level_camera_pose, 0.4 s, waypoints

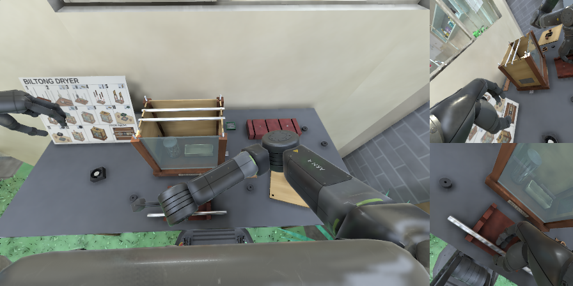R -95 578 90, 2 91 -40, -4 40 91, 21, tips 15 29 125, 23 65 125, 7 64 126, -10 40 66, -21 39 60. L -458 337 275, 16 98 13, -78 20 -59, 40, tips 15 -19 124, 24 -74 126, 6 -74 125, -10 -40 66, -22 -39 60. Base. Head -2 54. Camera 616, 0 84 55, 100 0 0
R476644273502591460496540591021t500500500i500500500m500500500r500500500l500500500 L386584319516598513422520441040t500500500i500500500m500500500r500500500l500500500 B500500500 E500500

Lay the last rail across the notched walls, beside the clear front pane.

R476647272502591460496540591021 L386584319516598512422520441040
